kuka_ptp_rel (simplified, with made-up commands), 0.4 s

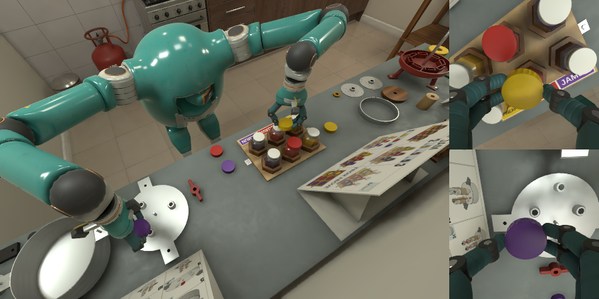R joints 123 85 -79 94 105 -97 -145, 533 -334 944, -1 -1 -100, -100 -2 1, 40, tips 0 -28 145, 12 29 146, -12 29 147. L joints 122 83 -71 122 107 -93 122, 437 208 934, 4 -1 -100, -59 -81 -1, 40, tips 0 28 145, 12 -28 146, -12 -29 146. Torso joints 352. Base. Camera 767 -181 1464, -53 24 -82, 49 87 -6

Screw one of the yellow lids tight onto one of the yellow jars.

R: GRIP(25.3)
L: PTP_REL {A1 -3.42, A2 14.16, A3 -0.41, A4 4.46, A5 0.31, A6 2.02, A7 22.48}
L: GRIP(25.3)
